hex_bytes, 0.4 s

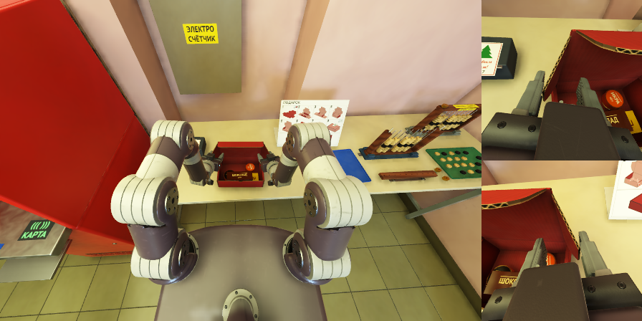R 128 677 515, -18 45 87, 98 -4 22, 51. L -127 676 518, 18 46 87, 97 3 -22, 51. Base. Head 0 54. Camera 853, 0 81 58, 100 0 0

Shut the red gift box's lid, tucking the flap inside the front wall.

81F9F058ABD97EE43B5F582761C5954247E7BB95D4800800800800800
